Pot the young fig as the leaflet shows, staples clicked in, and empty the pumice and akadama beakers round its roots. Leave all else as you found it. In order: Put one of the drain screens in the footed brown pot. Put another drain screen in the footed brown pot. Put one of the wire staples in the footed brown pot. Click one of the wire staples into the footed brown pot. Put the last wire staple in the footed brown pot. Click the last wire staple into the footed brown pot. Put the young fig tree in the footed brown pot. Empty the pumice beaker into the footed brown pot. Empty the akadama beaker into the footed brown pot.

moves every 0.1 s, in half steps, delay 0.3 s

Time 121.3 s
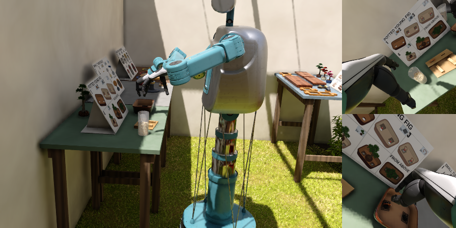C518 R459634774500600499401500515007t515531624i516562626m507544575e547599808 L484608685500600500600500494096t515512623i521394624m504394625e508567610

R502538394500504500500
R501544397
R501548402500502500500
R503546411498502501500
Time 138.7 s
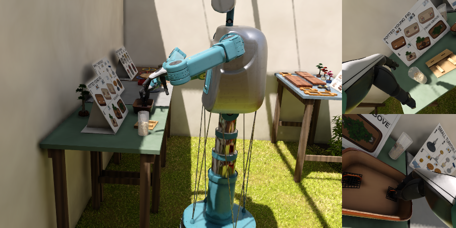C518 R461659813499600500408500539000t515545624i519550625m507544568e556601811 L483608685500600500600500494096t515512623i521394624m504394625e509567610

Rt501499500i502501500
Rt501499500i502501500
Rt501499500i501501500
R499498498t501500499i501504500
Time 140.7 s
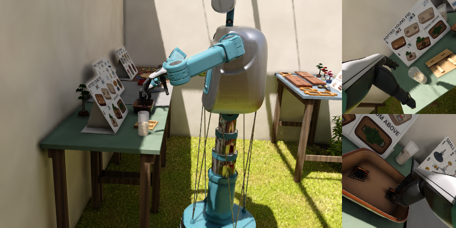C518 R462658813500600500401499515004t515533624i516561626m506544574e557596817 L483608685500600500600500494096t515512623i521394624m504394625e508567610

hold
hold
R502502499
hold
R501502497
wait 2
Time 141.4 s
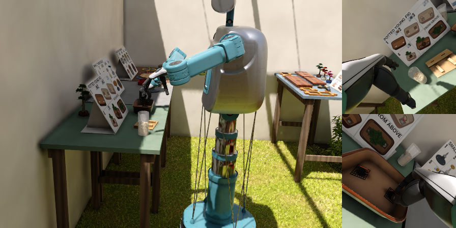C518 R462658813500600500401500511004t515533624i516561626m506544574e557595818 L483608685500600500600500494096t515512623i521394624m504394625e508567610

hold
Rt500505500i500495500
hold
Ri501494500
Rt500505500i501494500
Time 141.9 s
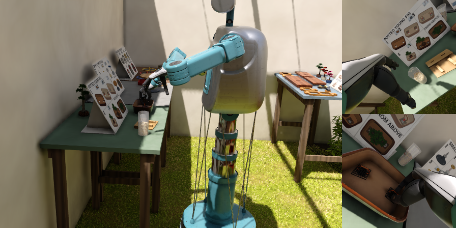C518 R462658813500600500401500511003t515534624i516560626m506544574e557595818 L484608685500600500600500494096t515512623i521394624m504394625e508567610

Rt500504500i501494500
Rt500504500
Rt500501499
Rt500502499i500495499m500500498
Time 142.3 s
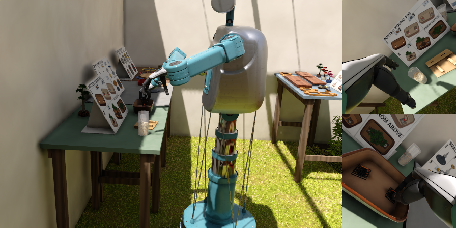C518 R462658813500600500401500511000t515539624i516555626m506544574e557595818 L483608685500600500600500494096t515512623i521394624m504394625e508567610

Rm501500497
hold
Rm500500498
R500498500
R500492500i500497499
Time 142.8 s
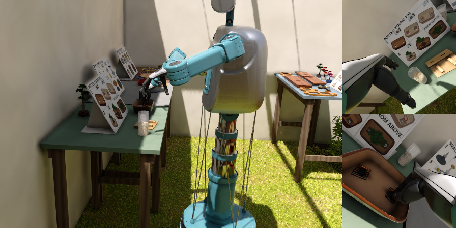C518 R462658813500600500401499511000t515540624i516553626m506544573e557595818 L483608685500600500600500494096t515512623i521394624m504394625e508567610

R502486499
R500488500
hold
Rt500503500
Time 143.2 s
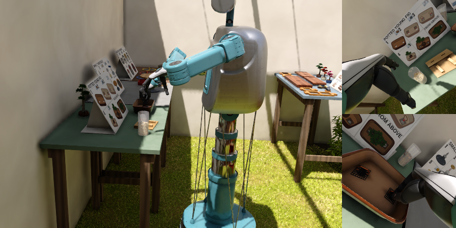C518 R462658813500600500401500511000t515538625i517552626m506544571e557595818 L483608685500600500600500494096t515512623i521394624m504394625e508567610

Rm500500501
hold
Rt501506499i501496499
Rm500500499
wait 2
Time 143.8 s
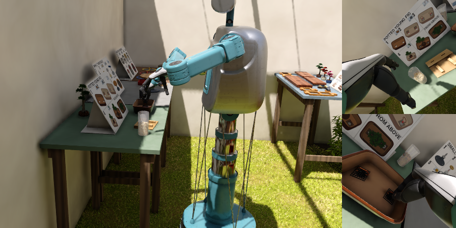C518 R462656813500600500401500511000t515540625i517549625m506544572e557594819 L484608685500600500600500494096t515512623i521394624m504394625e508567610

R500466500t500503499i500498500
R503432496500498500500t500494500i499509502m500500502
R511418477500492500500t500482500i498520502m500500503
R522424454500484500500t501481499i498524501m500500504
R529432432499476498500t500484499i498519499m500500502
R536440418499470498500i499511498
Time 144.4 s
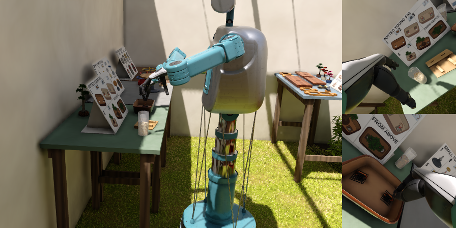C518 R462649812499600500401499510000t515539625i517550625m506544571e558592821 L483608685500600500600500494096t515512623i521394624m504394625e508567610

R538450410500468500500
R541456406500466500500
R542462404499466498500
R542466404499466498500
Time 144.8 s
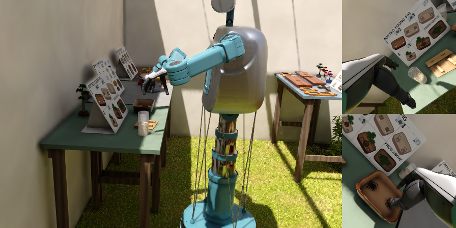C518 R469633797499600501400499491024t515520624i515574626m506544574e561587826 L483608685500600500600500494096t515512623i521394624m504394625e508567610

R543470401497466499500
R543472401497466499500
R543472401499466498500
R543474401500466500500
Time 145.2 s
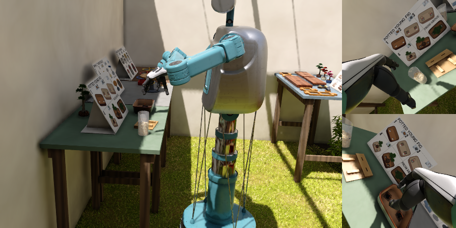C518 R477626778499600501405500469025t515519624i515575625m506544574e560587826 L484608685500600500600500494096t515512623i521394624m504394625e508567610

R543474401500468500500
R543474401499468498500
R541474402499466498500
R539476407499468498500
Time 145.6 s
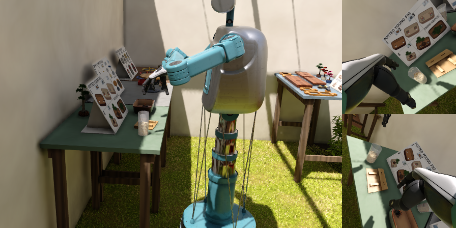C518 R486620757499600500416499446025t515519624i515575625m506544574e554590821 L483608685500600500600500494096t515512623i521394624m504394625e508567610

R526486443500480500500
R508496480
hold
hold
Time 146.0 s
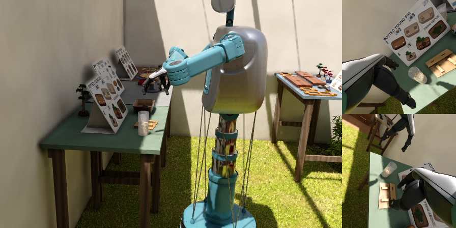C518 R495614736500600500431500428025t515519624i515575625m506544574e544595811 L483608685500600500600500494096t515512623i521394624m504394625e508567610

hold
hold
B501502501
B503506503
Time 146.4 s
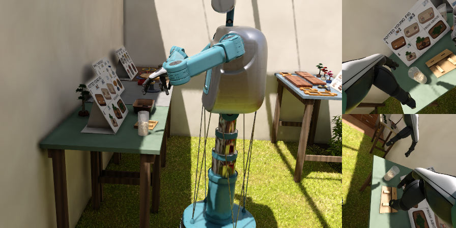C518 R496613733499600500433500426025t515519624i515575625m506544574e542595810 L484608685500600500600500494096t515512623i521394624m504394625e508567610

B505513506
B508521509
B511528512
B513535515
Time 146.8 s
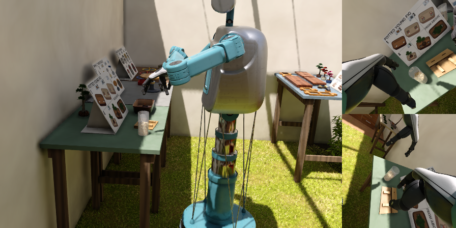C518 R495613732499600500433500425025t515519624i515575625m506544574e542595808 L483608684500600500600500494096t515512623i521394624m504394625e508567609

B515540517
B517545519
B519550522
B520555524
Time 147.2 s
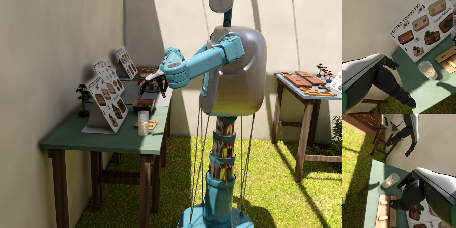C518 R489614717499600500436500423025t515519624i515575625m506544574e533595795 L479608668500600500600500498096t515512623i521394624m504394625e507567594

B521558525
B522561526
B523563527
B524564528
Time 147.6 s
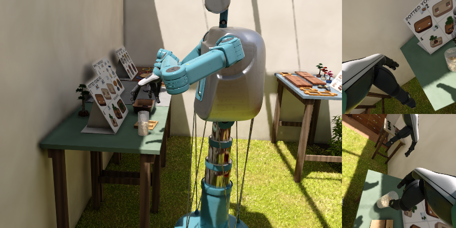C518 R479614689499600500442500419025t515519624i515575625m506544574e517595770 L472608639500600500600500505096t515512623i521394624m504394625e505567567

B524564528
B524564528
B523563528
B522561527
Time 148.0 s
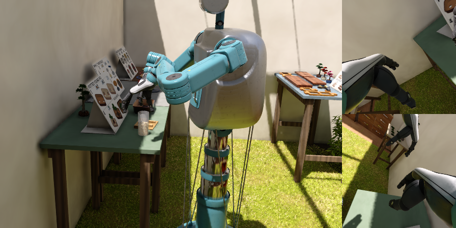C518 R470614652499600500449500414025t515519624i515575625m506544574e501595736 L467608602500600500599500513096t515512623i521394624m504394625e505567533

B521558525
B520554523
B519550522
B518546520
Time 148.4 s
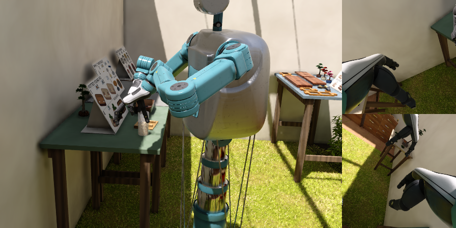C518 R463614614499600500456500410025t515519624i515575625m506544574e487595700 L464608564500600500598500522096t515512623i521394624m504394625e509567499

B516541518
B513534515
B510528512
B508521509
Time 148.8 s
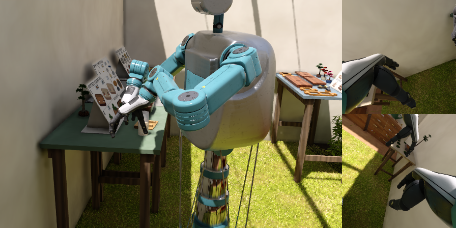C518 R460614583499600500463500407025t515519624i515575625m506544574e477595671 L465608533500600500596500529096t515512623i521394624m504394625e514567472

B506514507
B503508504
B503501503
B510494508
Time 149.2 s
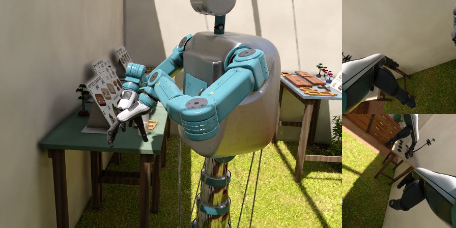C518 R459613565499600500466500406025t515519624i515575625m506544574e473595654 L466608516500600500595500532096t515512623i521394624m504394625e518567456

B521489518
B531485527
B540481535
B548478541
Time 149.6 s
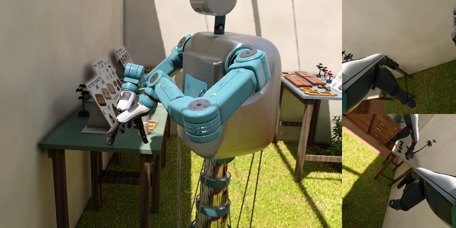C518 R458613562499600500468500405025t515519624i515575625m506544574e470595651 L466608513500600500594500534096t515512623i521394624m504394625e518567454

B553475545
B555474548
B556474549
B555474548
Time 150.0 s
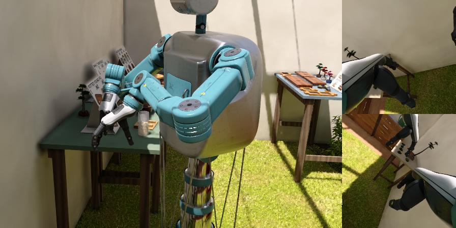C518 R440613555499600500478500402025t515519624i515575625m506544574e443595644 L453608506500600500590500544096t515512623i521394624m504394625e511567453

B552475544
B546478540
B538482534
B529486526
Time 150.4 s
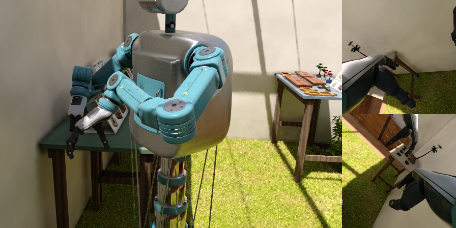C518 R416614540499600500493500400025t515519624i515575625m506544574e406595629 L436608494500600500582500557096t515512623i521394624m504394625e502567451

B520490517
B509495508
hold
hold
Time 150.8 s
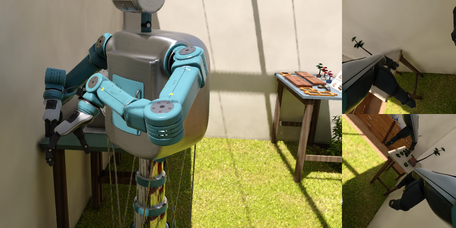C518 R400614527500600500504500400025t515519624i515575625m506544574e381595615 L425608484500600500576500565096t515512623i521394624m504394625e495567448

R503498501
hold
hold
hold
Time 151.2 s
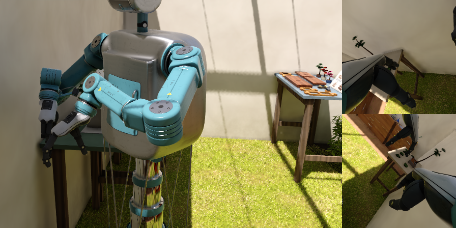C518 R399613526499600500505500400025t515519624i515575625m506544574e378595613 L424608483500600500575500566096t515512623i521394624m504394625e495567447

hold
hold
hold
R500506500 L500506500e502518504
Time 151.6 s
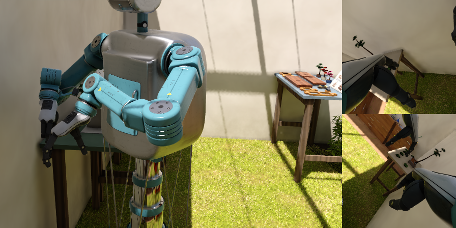C518 R399613526499600500505500400025t515519624i515575625m506544574e378595613 L424608483500600500575500566096t515512623i521394624m504394625e495567447

R500518500e497516499 L500518500e502548508
R500532500e493530499 L500532500e502574513
R499544498e493540499 L499544498e502586513
R500554500e496546502 L499554498500500500500e503590514
